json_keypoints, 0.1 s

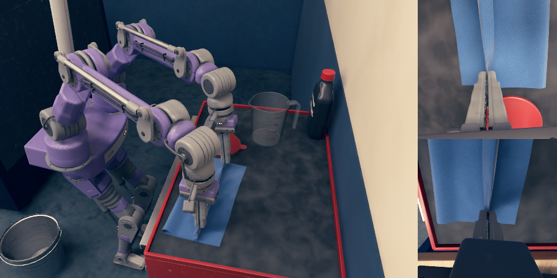R 502 -497 41, 0 0 -100, 99 -10 0, 2. L 526 -260 41, 13 -15 -98, -98 10 -15, 2. Camera 626 -988 712, -16 76 -63, 98 20 -1
{"right": {"points": [502.2, -496.8, 161.1, 491.2, -495.8, 41.1, 513.2, -498.1, 41.1]}, "left": {"points": [510.6, -241.9, 158.9, 515.3, -258.4, 39.6, 537.1, -260.6, 42.8]}}

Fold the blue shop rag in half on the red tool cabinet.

{"right": {"points": [517.4, -498.6, 145.1, 506.4, -497.7, 25.0, 529.3, -500.1, 25.1]}, "left": {"points": [523.3, -239.9, 143.1, 529.3, -259.3, 24.3, 551.7, -261.4, 28.0]}}
